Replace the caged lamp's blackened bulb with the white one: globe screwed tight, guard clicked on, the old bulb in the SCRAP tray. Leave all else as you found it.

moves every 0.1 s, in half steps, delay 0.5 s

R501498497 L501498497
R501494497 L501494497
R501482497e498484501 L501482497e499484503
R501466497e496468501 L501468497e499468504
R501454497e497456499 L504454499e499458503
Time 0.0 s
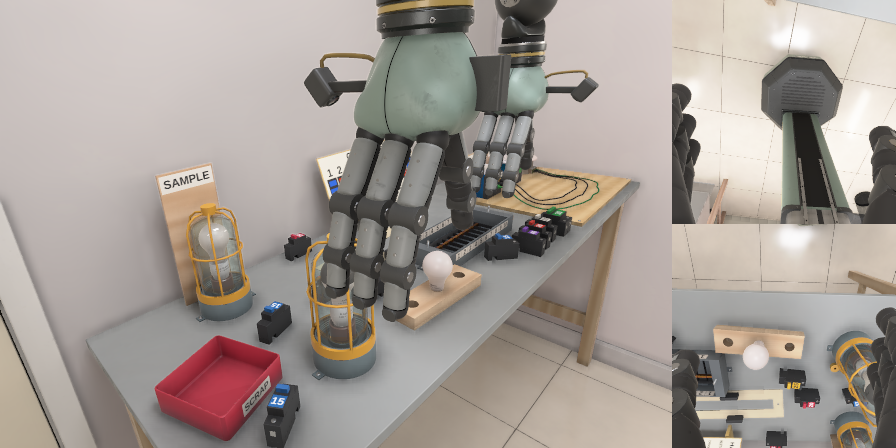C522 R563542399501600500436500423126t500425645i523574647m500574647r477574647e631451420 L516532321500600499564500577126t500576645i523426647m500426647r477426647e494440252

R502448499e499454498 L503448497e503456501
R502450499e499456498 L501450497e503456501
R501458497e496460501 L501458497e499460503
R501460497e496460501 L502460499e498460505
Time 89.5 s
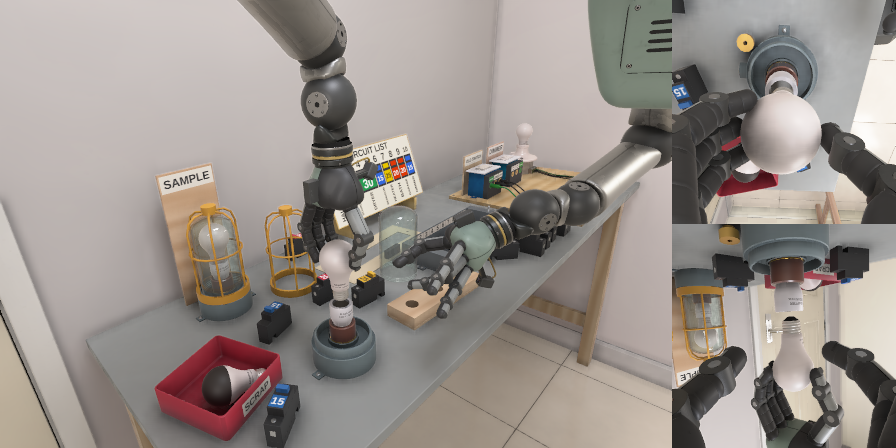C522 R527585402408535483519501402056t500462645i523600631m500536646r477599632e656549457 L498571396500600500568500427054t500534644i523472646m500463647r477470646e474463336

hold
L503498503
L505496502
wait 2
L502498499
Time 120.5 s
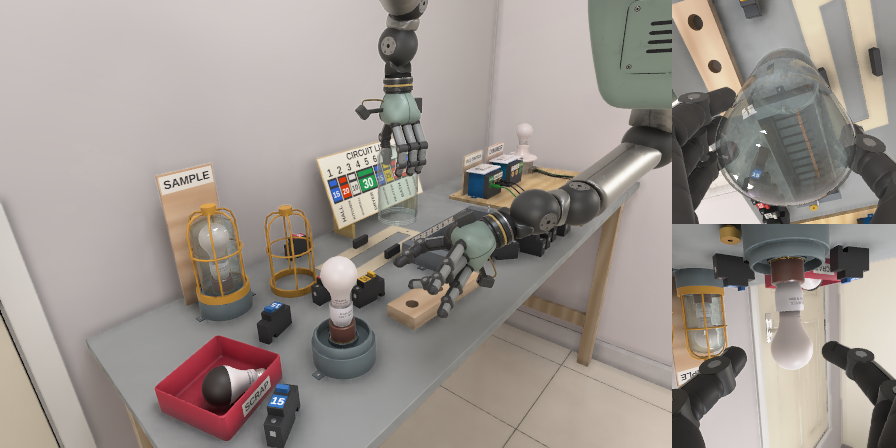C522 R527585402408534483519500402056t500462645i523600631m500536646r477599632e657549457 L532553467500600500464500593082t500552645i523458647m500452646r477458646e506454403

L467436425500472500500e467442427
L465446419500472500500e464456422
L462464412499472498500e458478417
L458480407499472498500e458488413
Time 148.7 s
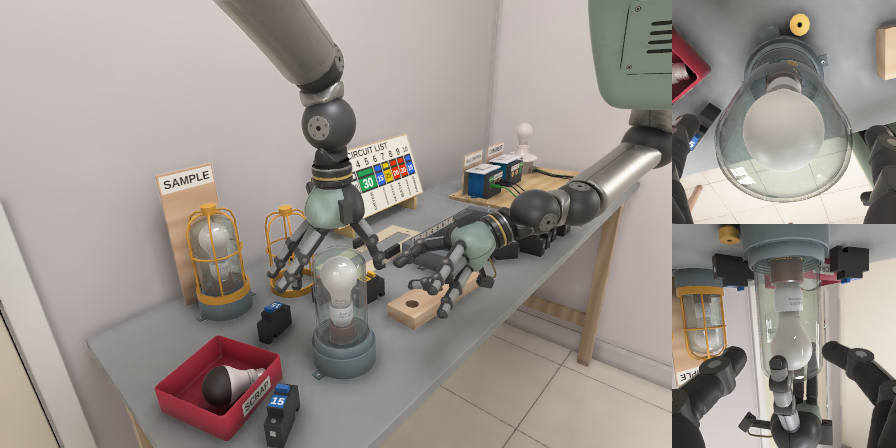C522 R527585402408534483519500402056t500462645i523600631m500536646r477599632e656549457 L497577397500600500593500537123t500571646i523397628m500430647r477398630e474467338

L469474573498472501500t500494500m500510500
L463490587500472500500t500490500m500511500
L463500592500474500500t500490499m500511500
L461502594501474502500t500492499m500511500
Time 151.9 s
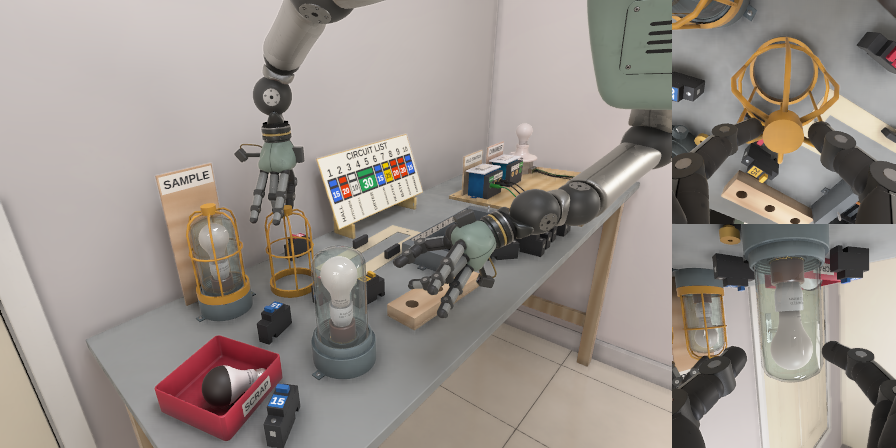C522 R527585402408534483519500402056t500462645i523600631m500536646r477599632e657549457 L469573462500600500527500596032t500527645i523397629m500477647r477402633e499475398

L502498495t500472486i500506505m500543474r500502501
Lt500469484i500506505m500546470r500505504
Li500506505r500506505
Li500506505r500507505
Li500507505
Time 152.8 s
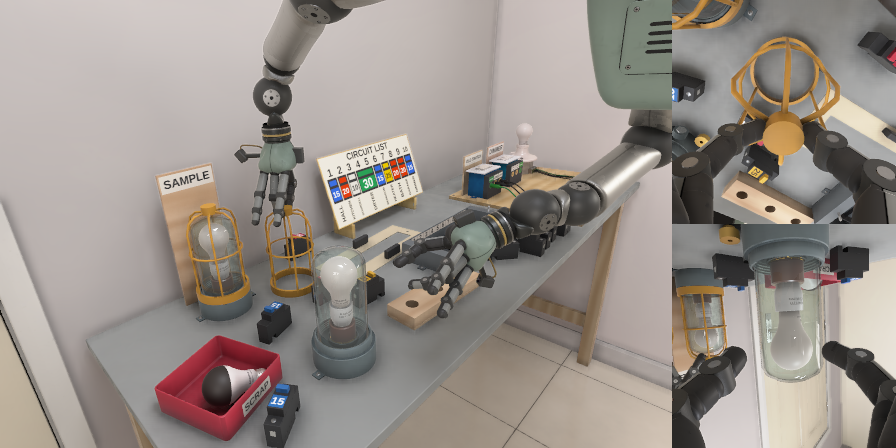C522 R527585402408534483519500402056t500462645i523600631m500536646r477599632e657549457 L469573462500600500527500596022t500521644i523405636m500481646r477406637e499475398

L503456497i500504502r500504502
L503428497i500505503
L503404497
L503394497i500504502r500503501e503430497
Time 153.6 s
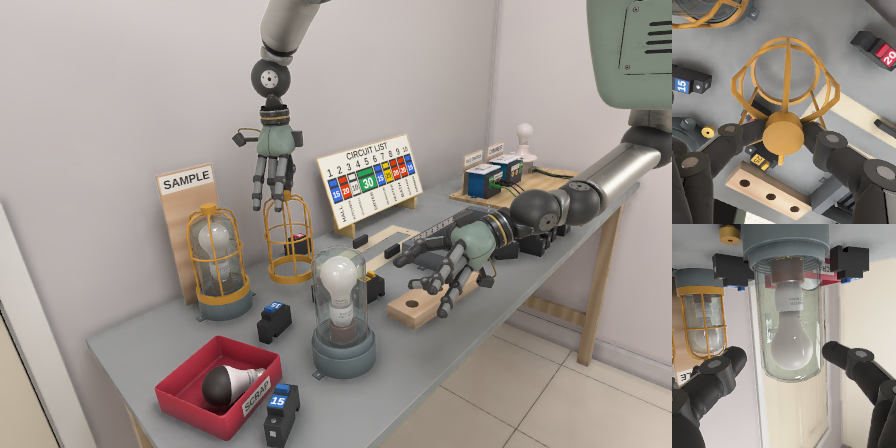C522 R527585402408534483519500402056t500462645i523600631m500536646r477599632e657549457 L469562462500600500527500596022t500521644i523417643m500481646r477417643e497469396

L501486497i500502500e506498504
Le503502503
hold
hold
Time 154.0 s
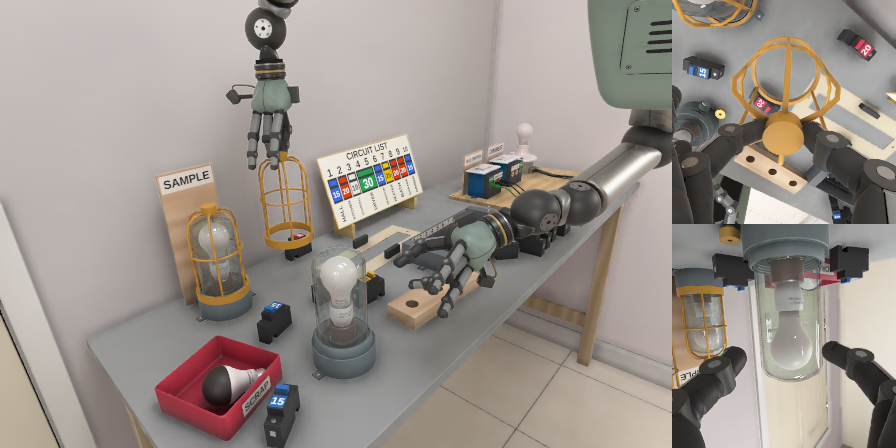C522 R527585402408534483519500402056t500462645i523600631m500536646r477599632e657549457 L469541462499600500527500596022t500521644i523420645m500481646r477420644e497454394

L507490489
L510478481
L517460464e482458462
L522446450e478442444
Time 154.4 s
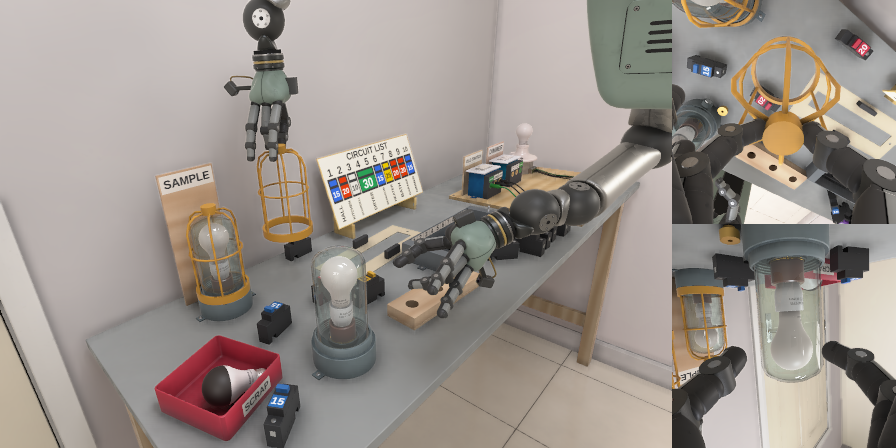C522 R527585402408534483519500402056t500462645i523600631m500536646r477599632e657549457 L469539462500600500527500596022t500521644i523423645m500481646r477422645e497451394

L528432437e482428432
L532424429e486430426
L533424427e493434426
L533428427499500498500e501434425
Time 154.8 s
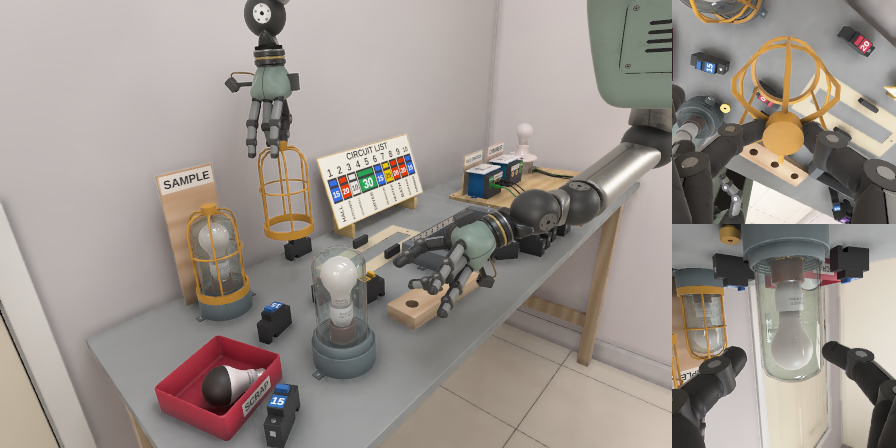C522 R527585402408534483519500402056t500462645i523600631m500536646r477599632e657549457 L470536460500600500527500596022t500521644i523423645m500481646r477422645e496449391

L536440423e498448422
L538454416e498458418
L542472409e501464413
L544486404e496478412
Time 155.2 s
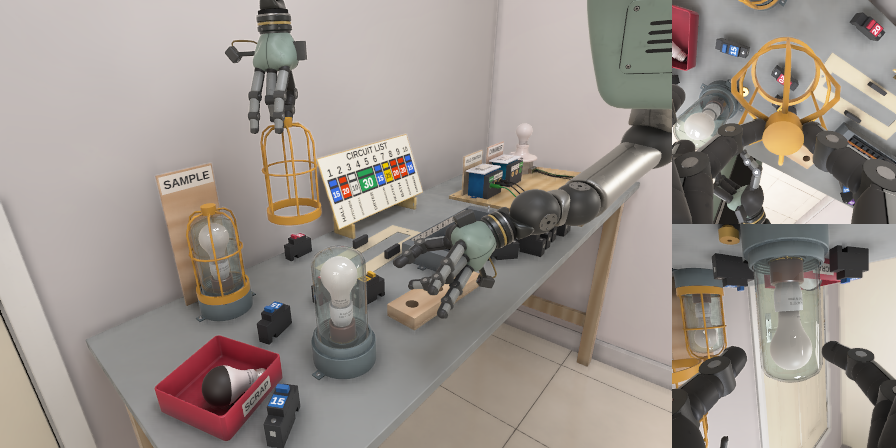C522 R527585402408534483519500402056t500462645i523600631m500536646r477599632e657549457 L476522446499600500527500596022t500521644i523423645m500481646r477422645e491434376

L546494403499500498500e491494410
L544498404e492502412
L541508411e493510422
L536520423e492516435
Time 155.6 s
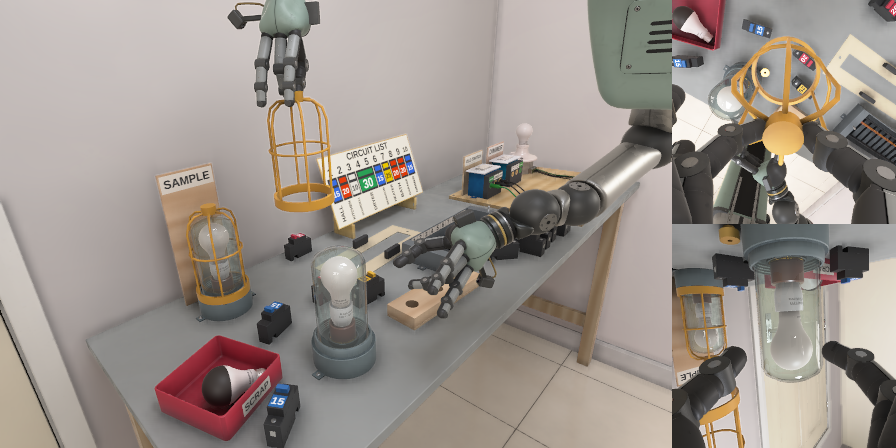C522 R527585402408534483519500402056t500462645i523600631m500536646r477599632e657549457 L483510428499600500527500596022t500521644i523423645m500481646r477422645e491422357

L527544446e486526460
L518568468e481534488
L510588486e471550508
L505598496
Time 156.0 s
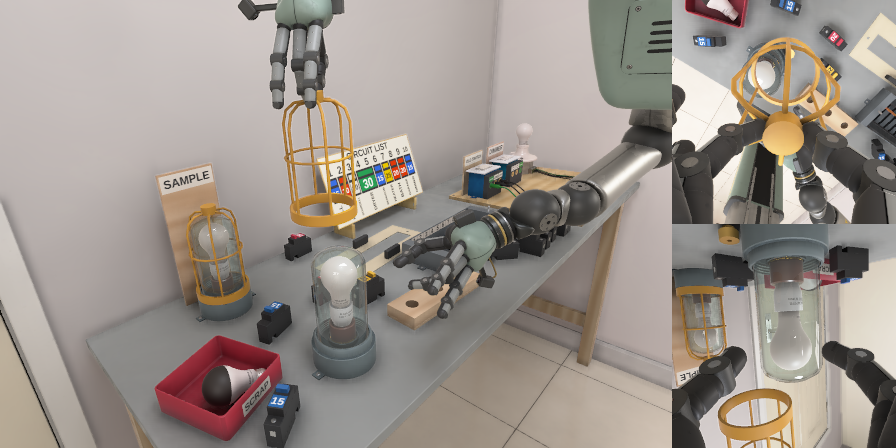C522 R527585402408534483519500402056t500462645i523600631m500536646r477599632e656549457 L493510407499600500527500596022t500521644i523423645m500481646r477422645e489420336

L502604499
L502600499
L503596497
L504584499e478562521
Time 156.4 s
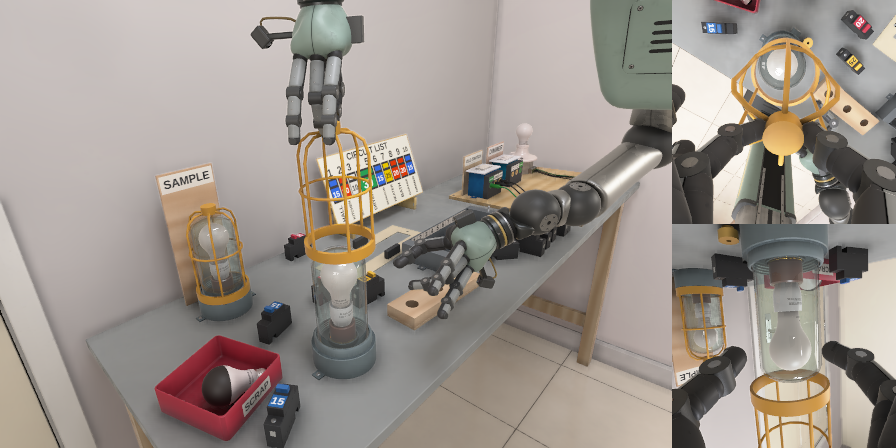C522 R527585402408534483519501402056t500462645i523600631m500536646r477599632e656549457 L497522396500600500527500596022t500521644i523423645m500481646r477422645e487425327

L504566499e482556515
L504552499t500477490m500537480e490540512
L502536499t500492497m500514495e492532507
L502524499t500501500m500500501e494526502
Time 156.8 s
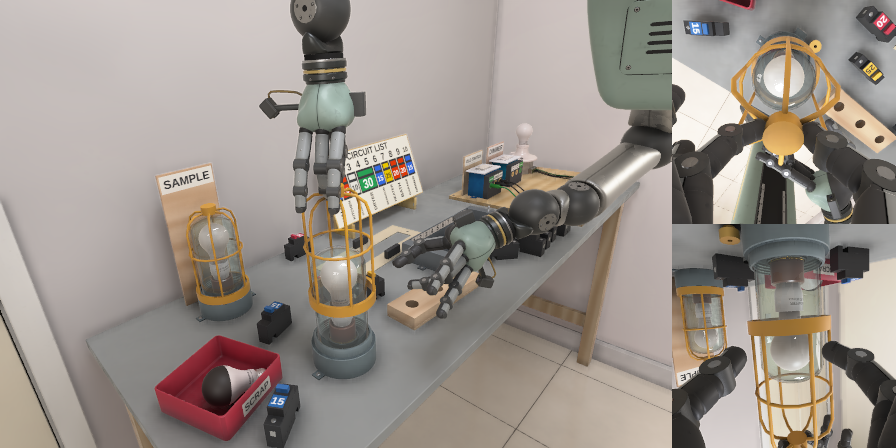C522 R527585402408535483519501402056t500462645i523600631m500536646r477599632e656549457 L497545396500600500527500596022t500521644i523423645m500481646r477422645e480438332

L502514499m500499500e496522499
L504506499e497520497
Lt500500499m500500499e497512499
Lt500502500i500497499m500498500r500497499
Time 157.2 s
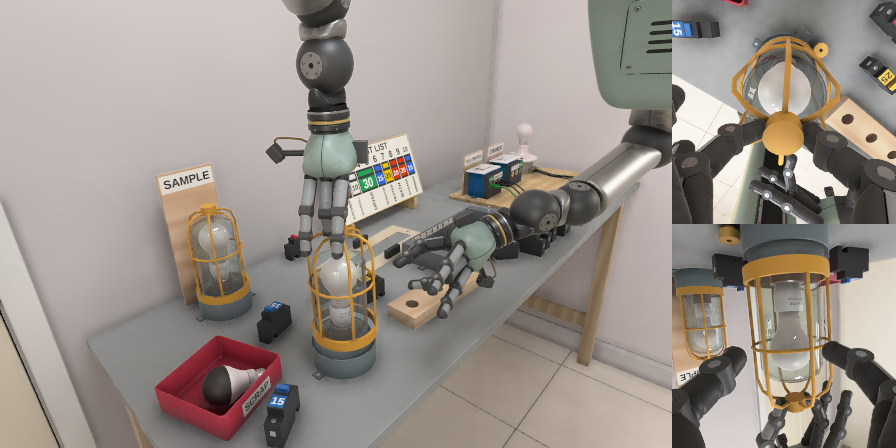C522 R527585402408535483519500402056t500462645i523600631m500536646r477599632e656549457 L497560396500600500527500596023t500521644i523423645m500481646r477422645e476449336

L502500499t500502500m500498500
Lt500502500m500498500
Lm500499500
hold
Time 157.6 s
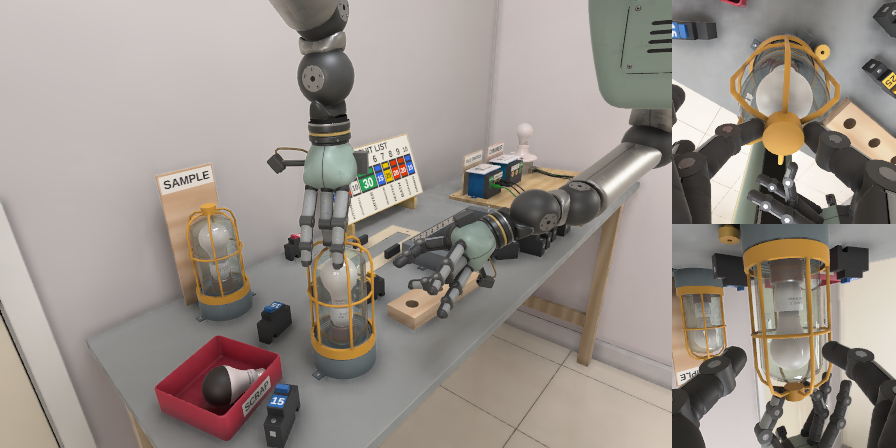C522 R527585402408534483519501402056t500462645i523600631m500536646r477599632e656549457 L497563396500600500527500596027t500523644i523423645m500478647r477422645e475454336

Li500491495r500492495
L501496502t500500501i500485491r500486492
Li500484490r500486492
L503498501t500500501i500487491r500488492
Li500492494r500491493
Li500495496
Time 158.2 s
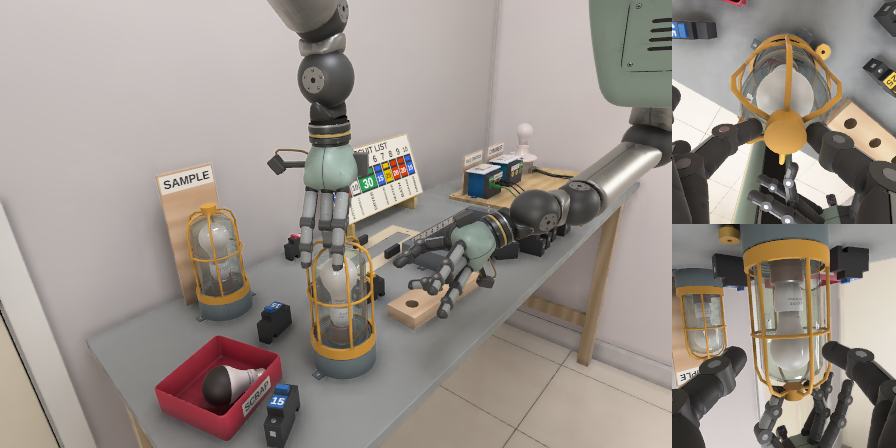C522 R527585402408534483519501402056t500462645i523600631m500536646r477599632e656549457 L497563396500600500527500596032t500525644i523420644m500476647r477420644e475455336

L502494499i500497497
L502484499i500498498r500498498
L502478499t500496500m500503500
L504478499t500495500m500505500
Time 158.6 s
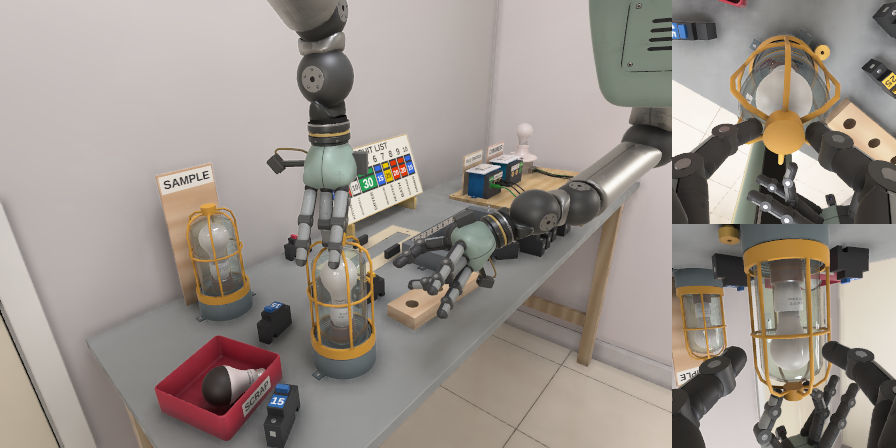C522 R527585402408534483519501402056t500462645i523600631m500536646r477599632e656549457 L497563397500600500527500596032t500526645i523403634m500476647r477404635e475455336

L504482499t500495500
L503488501t500495500m500505500
L503496501t500496499m500505499
L502506499t500489496i500503503m500516494r500501500
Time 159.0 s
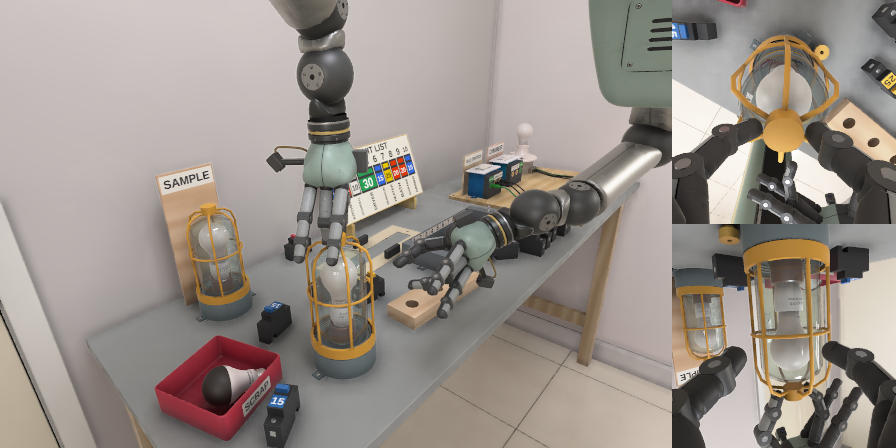C522 R527585402408534483519501402056t500462645i523600631m500536646r477599632e656549457 L497561397500600500527500596032t500526645i523398630m500476647r477398630e475454336

L502512499t500499500i500499500m500501500r500498498
L504518499t500495498i500502502m500507498r500498498
L504522499t500504502i500499499m500492504
L503528497t500505503m500491505r500496496
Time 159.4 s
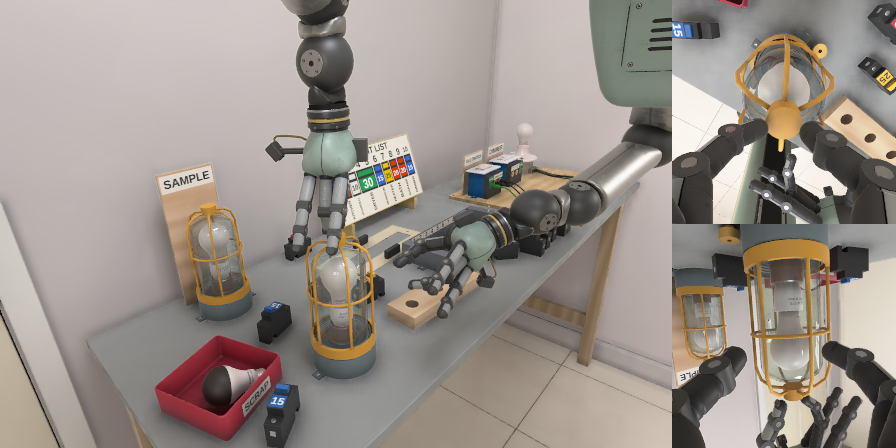C522 R527585402408534483519501402056t500462645i523600631m500536646r477599632e656549457 L497558397500600500527500596022t500521645i523398629m500481647r477400631e475452335

L504530499m500492504
L503532497t500502501i500498498m500499502r500496497
L503534497t500499500i500501501m500504500r500499500
Lt500495499i500505504m500510498r500503502
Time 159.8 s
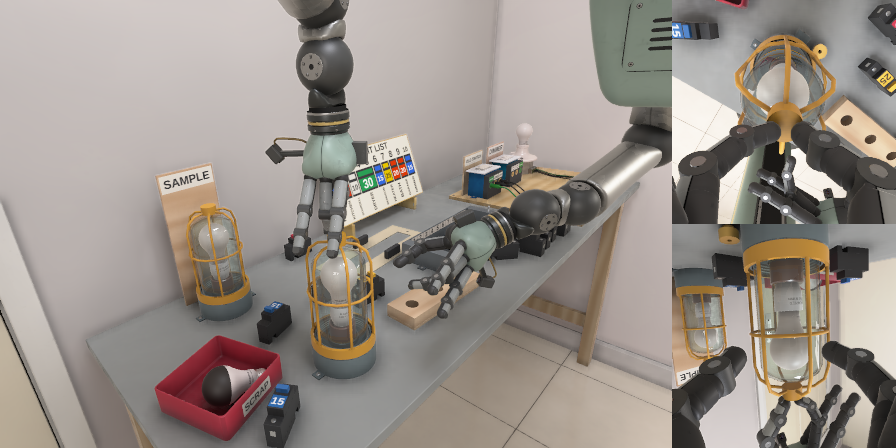C522 R527585402408534483519501402056t500462645i523600631m500536646r477599632e656549457 L497559397500600500527500596007t500514643i523398630m500490643r477402633e475453335

Lt500491497i500506505m500517495r500507505
Lt500487495i500506505m500523491r500506505
Lt500491498i500506504m500515495r500503502
L500524487t500497501m500507499r500501501
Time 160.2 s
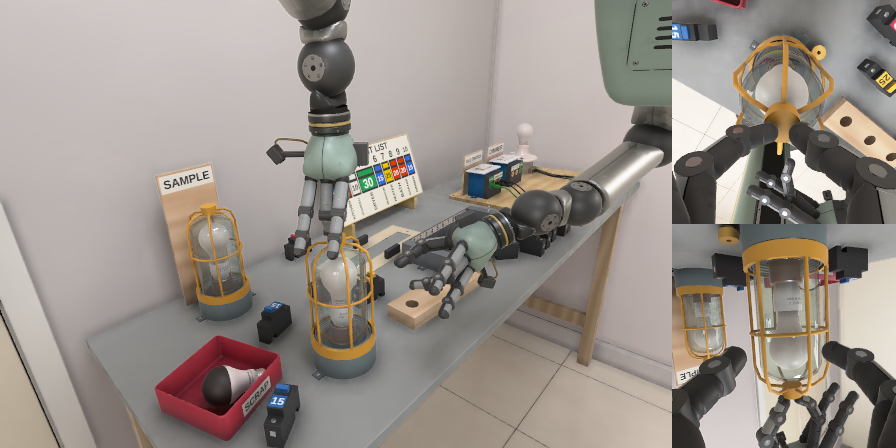C522 R527585402408534483519501402056t500462645i523600631m500536646r477599632e656549457 L497559397499600501527499596007t500513642i523400632m500488642r477402633e475454335

L500520487t500499502i500504503m500503501
L500508487t500501502i500505503m500500502r500503502
L500488487t500503503m500496503r500502501
L502464487t500504503i500501501m500494503r500500499
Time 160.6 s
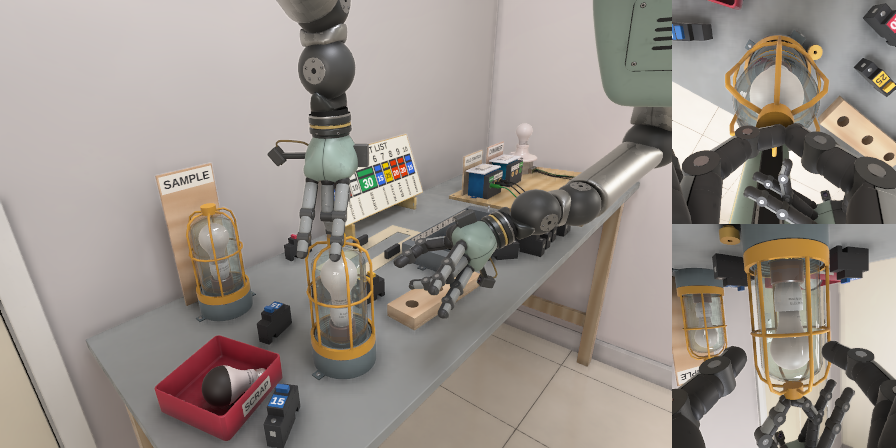C522 R527585402408534483518500402056t500462645i523600631m500536646r477599632e656549457 L498560398500600502527498596000t500508639i523406637m500496640r477409639e475454335

L503438484t500510502i500492495m500486503r500493495
L504424475t500519502i500490493m500478504r500487490e513458464
L504422464t500520502i500486489m500477503r500488491e517458452
L503428461t500515501r500491493
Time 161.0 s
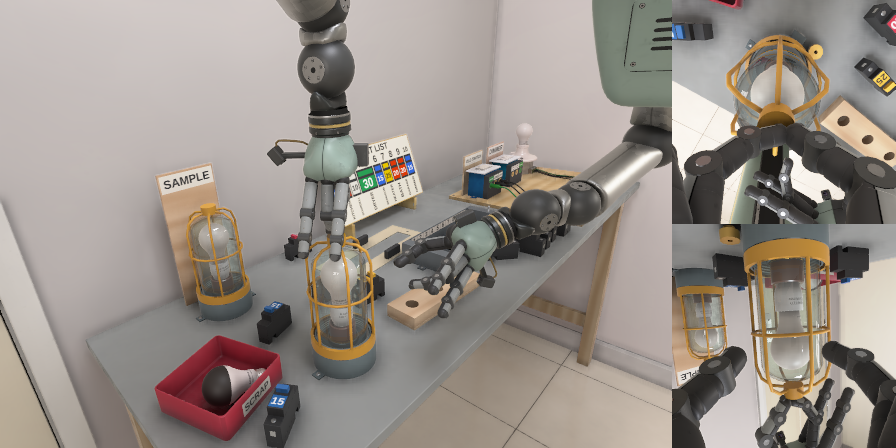C522 R527585402408534483519500402056t500462645i523600631m500536646r477599632e656549457 L497560398500600501527499596000t500510641i523412640m500496641r477411640e475454335

L501442461m500492500
L499458468
L500474477e512484474
L502486489e509484488
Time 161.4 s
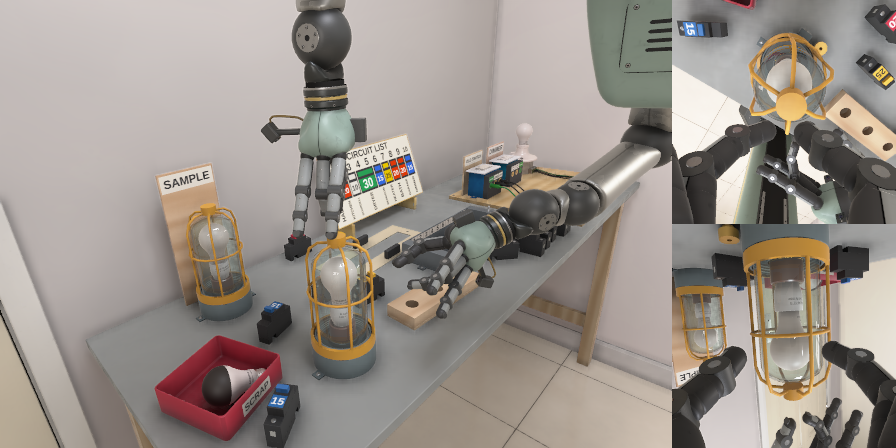C522 R527585402408534483519501402056t500462645i523600631m500536646r477599632e656549457 L497548394500600500527500596019t500520644i523408638m500483645r477406636e477448329

hold
L504498501
hold
hold
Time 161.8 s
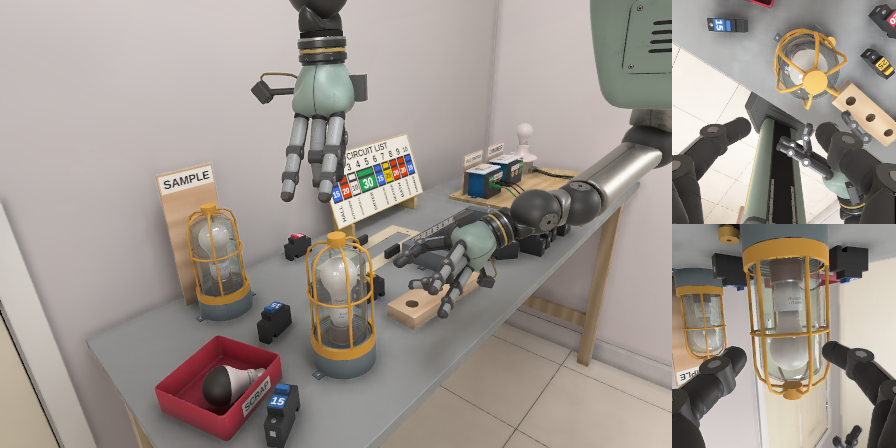C522 R527585402408534483519501402056t500462645i523600631m500536646r477599632e656549457 L497535386500600500527500596049t500534645i523398630m500467647r477398629e480443317

hold
hold
hold
hold
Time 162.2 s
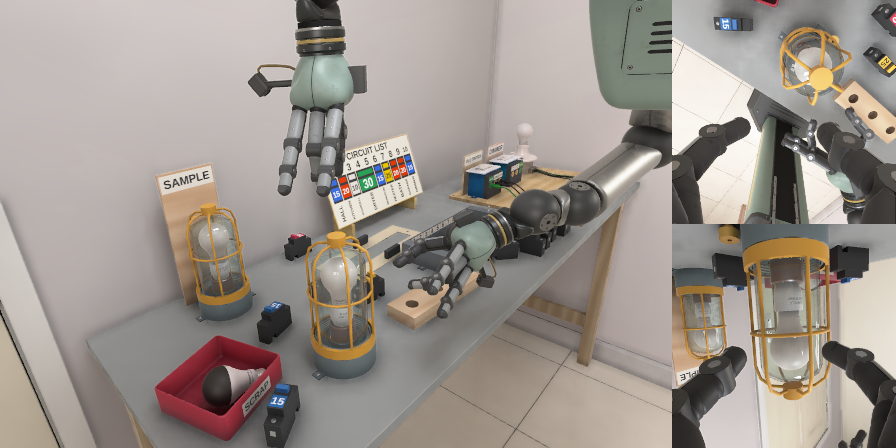C522 R527585402408534483519501402056t500462645i523600631m500536646r477599632e656549457 L497534384500600500527500596050t500534645i523398629m500467647r477398630e481441316

hold
hold
hold
hold
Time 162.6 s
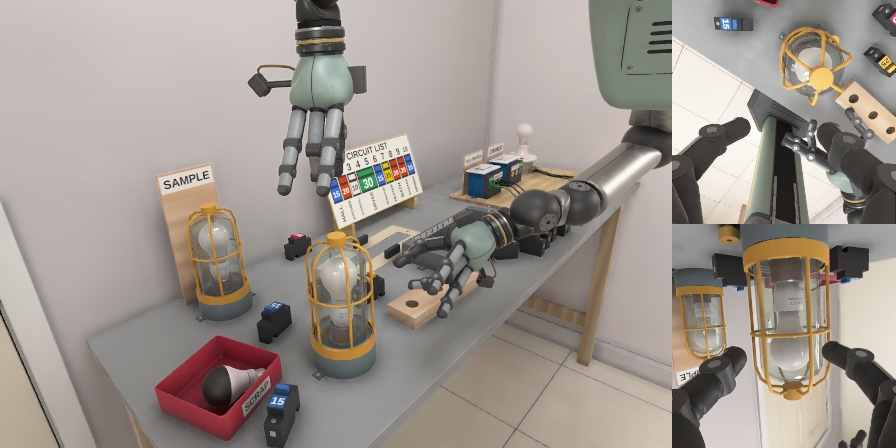C522 R527585402408534483519501402056t500462645i523600631m500536646r477599632e656549457 L497534384500600500527500596050t500534645i523398629m500467647r477398630e481441316

hold
hold
hold
hold
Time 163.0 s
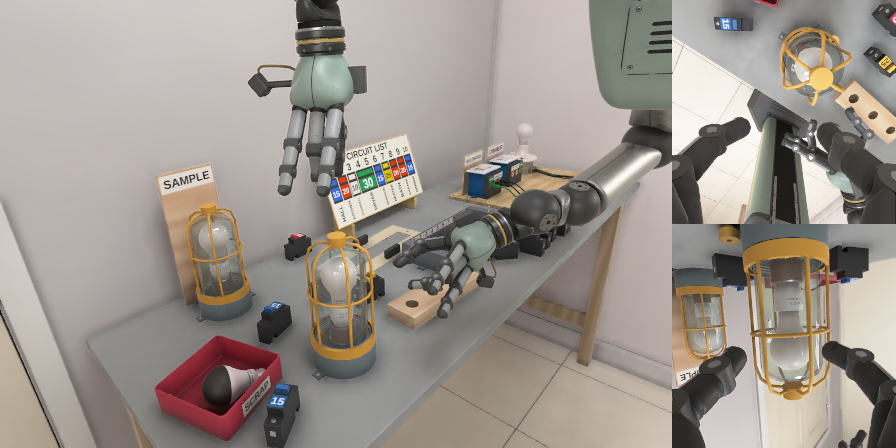C522 R527585402408534483519501402056t500462645i523600631m500536646r477599632e656549457 L497534384500600500527500596050t500534645i523398629m500467647r477398630e481441316

done
